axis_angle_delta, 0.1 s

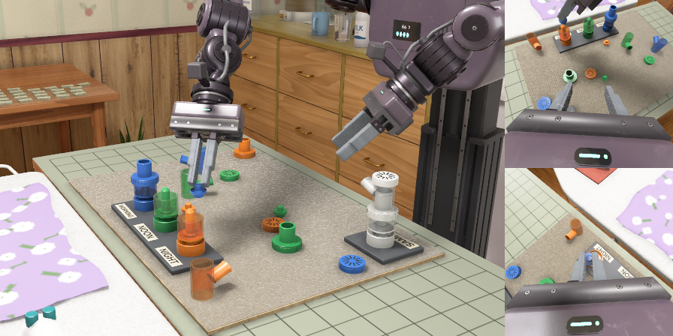R 689 -70 998, 55 33 -77, 52 -85 0, 10. L 469 48 1025, 47 -53 -70, -75 -66 0, 58. Base. Camera 1348 631 1371, -70 -62 -35, -67 74 1

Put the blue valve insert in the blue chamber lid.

right position: -1.0 -5.4 0.8; rotation: -0.28 0.92 0.28 0.2; gripper: 0.8
left position: 0.0 0.0 0.0; rotation: -0.82 -0.12 0.56 0.1
base: 0.0 0.0 0.0
